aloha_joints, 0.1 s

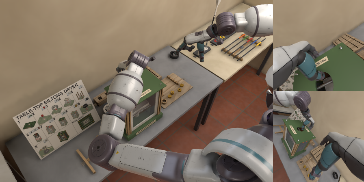R joints 126 76 -121 126 77 -45 26, 568 -284 411, 6 4 -100, 87 49 7, 85, tips 21 -13 152, 22 129 153, 9 54 93. L joints 67 25 -62 97 33 -86 56, 748 3 281, -2 1 -100, -100 3 2, 63, tips 21 -15 153, 30 -99 155, 6 -99 154. Torso joints 563. Base. Camera 11 572 1241, 50 -43 -75, -65 -76 0
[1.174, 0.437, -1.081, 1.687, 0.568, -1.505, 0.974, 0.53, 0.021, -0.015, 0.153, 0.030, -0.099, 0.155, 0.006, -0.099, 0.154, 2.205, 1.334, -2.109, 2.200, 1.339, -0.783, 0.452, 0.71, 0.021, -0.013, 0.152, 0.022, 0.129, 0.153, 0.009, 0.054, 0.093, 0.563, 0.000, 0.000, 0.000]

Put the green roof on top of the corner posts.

[1.173, 0.438, -1.081, 1.689, 0.568, -1.505, 0.974, 0.42, 0.021, -0.020, 0.153, 0.030, -0.096, 0.154, 0.006, -0.098, 0.154, 2.185, 1.329, -2.113, 2.192, 1.317, -0.766, 0.462, 0.62, 0.021, -0.003, 0.153, 0.022, 0.124, 0.154, 0.009, 0.054, 0.093, 0.563, 0.000, 0.000, 0.000]
